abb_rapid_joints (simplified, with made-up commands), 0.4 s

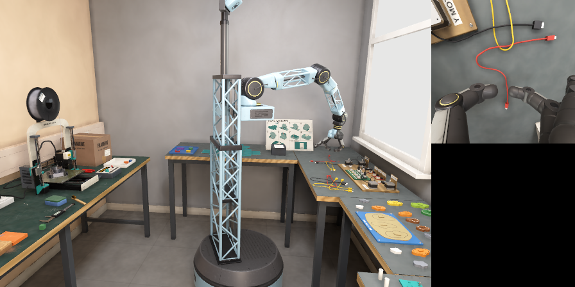R joints -6 75 21 66 -18 44 -117, 829 268 84, -7 12 -99, -78 61 13, 18, tips 0 -22 158, 30 125 157, 0 19 160, -30 125 157. Torso joints 739. Base. Camera -506 -1774 635, 19 96 -21, 98 -19 0
MoveAbsJ [-5.6,75.3,20.6,66.1,-18.2,43.8,-116.5], v10, fine, tool0;
g_MoveTo 18.1;
Set_thumb [0.0,-21.9,157.6];
Set_index [30.3,124.8,156.8];
Set_middle [0.0,19.5,159.5];
Set_ring [-30.3,124.8,156.9];
Set_torso [738.7];
Set_base [0.0,0.0,0.0];

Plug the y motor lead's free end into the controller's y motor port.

MoveAbsJ [3.9,68.6,21.3,85.0,-22.5,34.2,-125.2], v400, fine, tool0;
Set_thumb [0.0,-21.8,157.6];
Set_index [30.3,124.8,156.7];
Set_middle [0.0,18.8,159.5];
Set_ring [-30.3,124.8,157.1];
Set_base [0.1,0.0,0.0];
